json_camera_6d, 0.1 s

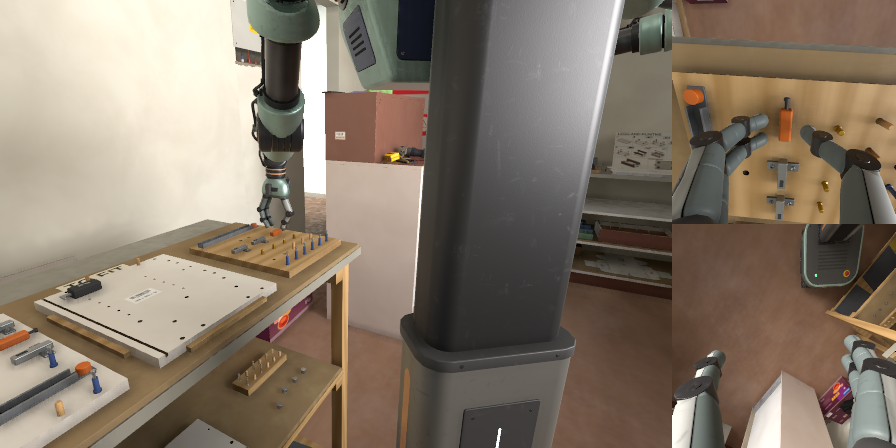R 495 -164 938, 0 96 29, -99 5 -16, 126, tips 0 -75 146, 12 74 147, -12 74 147. L -188 -1 1140, -4 95 31, 88 18 -43, 35, tips 0 27 145, 12 -25 146, -12 -25 146. Base. Camera 393, 0 -96 -29
{"right": {"position": [0.495, -0.164, 0.938], "rotation": [0.168, 0.281, -0.945, -0.986, 0.047, -0.161], "gripper": 0.126, "thumb": [0.000, -0.075, 0.146], "index": [0.012, 0.074, 0.147], "middle": [-0.012, 0.074, 0.147]}, "left": {"position": [-0.188, -0.001, 1.140], "rotation": [0.468, -0.256, 0.846, 0.883, 0.184, -0.433], "gripper": 0.035, "thumb": [0.000, 0.027, 0.145], "index": [0.012, -0.025, 0.146], "middle": [-0.012, -0.025, 0.146]}, "base": [0.000, 0.000, 0.000]}

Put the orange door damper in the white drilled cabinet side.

{"right": {"position": [0.495, -0.164, 0.938], "rotation": [0.167, 0.283, -0.945, -0.986, 0.047, -0.161], "gripper": 0.126, "thumb": [0.000, -0.075, 0.146], "index": [0.012, 0.074, 0.147], "middle": [-0.012, 0.074, 0.147]}, "left": {"position": [-0.187, 0.008, 1.142], "rotation": [0.468, -0.255, 0.846, 0.883, 0.183, -0.433], "gripper": 0.027, "thumb": [0.000, 0.023, 0.145], "index": [0.012, -0.021, 0.146], "middle": [-0.012, -0.022, 0.146]}, "base": [0.000, 0.000, 0.000]}
